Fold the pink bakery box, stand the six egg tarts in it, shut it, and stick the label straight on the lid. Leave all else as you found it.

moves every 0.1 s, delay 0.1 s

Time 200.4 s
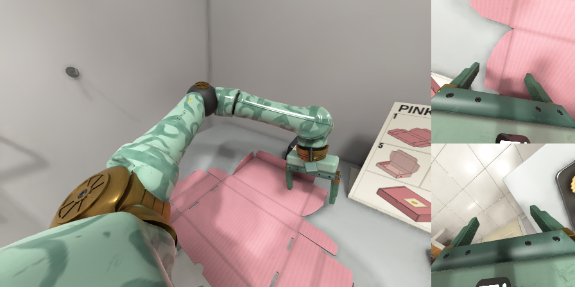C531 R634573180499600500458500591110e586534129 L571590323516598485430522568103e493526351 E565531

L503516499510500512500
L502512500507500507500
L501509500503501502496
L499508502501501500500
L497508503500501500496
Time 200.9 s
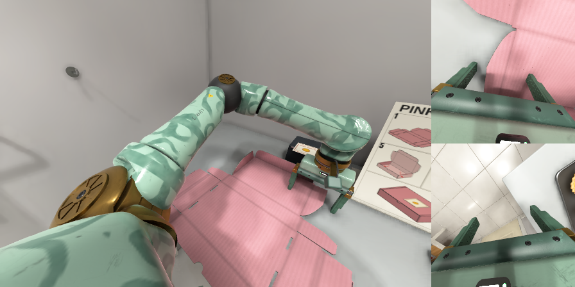C531 R634573180499600500458500591110e586534129 L572594322498600502428497570103e506521344 E565531

L497507504499501499500
L497506504497501497496
L498504503495500495496
L498504503493500493496
L498503503492500492496
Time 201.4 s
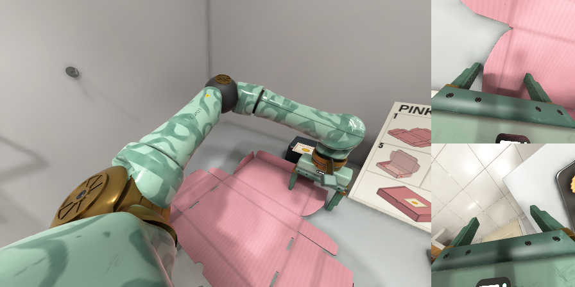C531 R634573180499600500458500591110e586534129 L571593323501600500429501570094e504522345 E565531

L498503503492501492496
L497503503491501492496
L497503504491500492496
L497504505492500492496
L497504505493500493496
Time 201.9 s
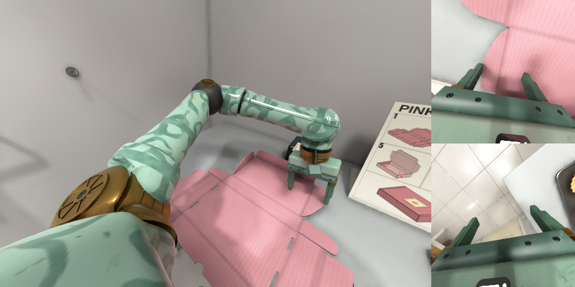C531 R634573180499600500458500591110e586534129 L570591324513598487430518569083e494525351 E565531

L497505505494500494496e481515509
L497505504495500495496
L497506504497500496496
L499506503498500498496
L499506502499500499496
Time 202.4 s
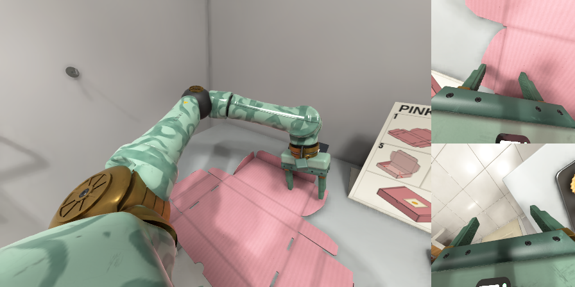C531 R634574180499600500458500591110e586534129 L569591325522595479432530567070e487529354 E565531

L500506501
hold
L501505500500500501521
L502503499503500504500
L501502500507500508528
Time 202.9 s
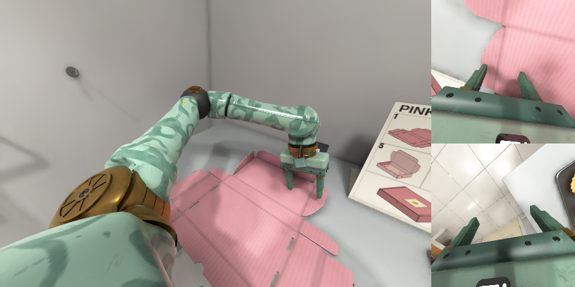C531 R634574180499600500458500591110e586534129 L569590325522595479432530567080e487529354 E565531

L501498499508499509500
L501498499509499510500
L502500498511500510500
L501506498511500510500
L501509499507500507500
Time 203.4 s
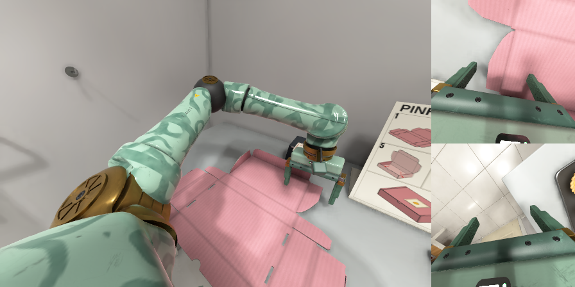C531 R634573180499600500458500591110e585534128 L569590324505600495428507569108e498522348 E565531

L500509499e509504497
L499508500e504508501
L499507500500500500500
L500506500
L499507501500500500494
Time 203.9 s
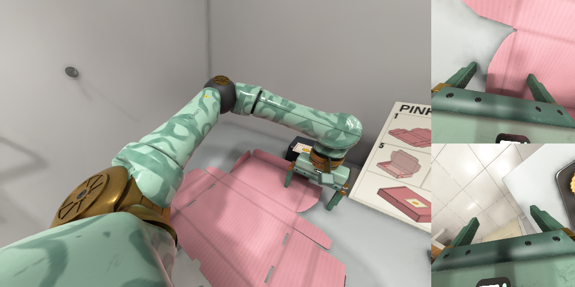C531 R634574180499600500458500591110e586534128 L570594324499600501428498570108e504522345 E565531

L498508502500500500500
L496508503499500500494
L496507504497500498500
L496505504495500495494
L495503504492500492500
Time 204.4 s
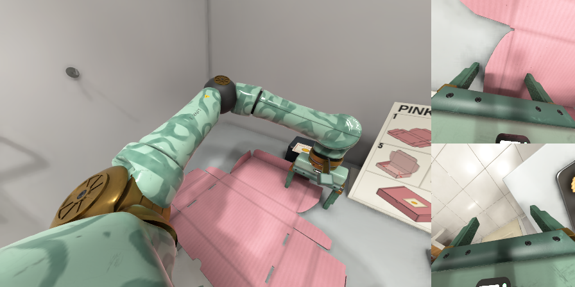C531 R634574180499600500458500591110e586534129 L569594325498600502428498570098e503522346 E565531

L496502504490500490494
L495502505489500489500
L495503505490500490494
L495504505490500491500
L495505506491500492494
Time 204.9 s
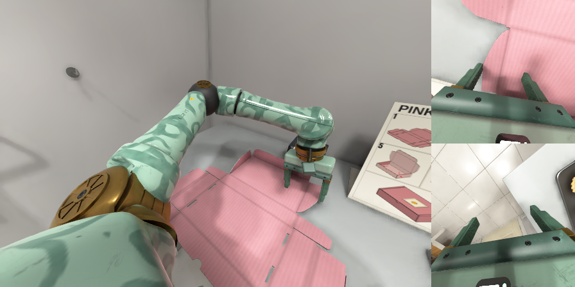C531 R634574180499600500458500591110e586534129 L568591326513598488430518569083e491526352 E565531

L494506506493500493500
L494508506495499496494
hold
L497510503499500500494
L497511503
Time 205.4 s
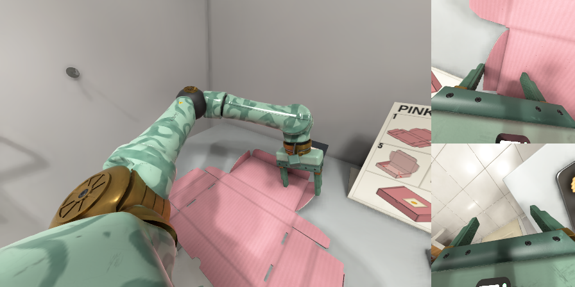C531 R634574180499600500458500591110e586534129 L567590328524595478432532566077e483530355 E565531

hold
hold
L497511503501500502494
hold
L498509502500500500497
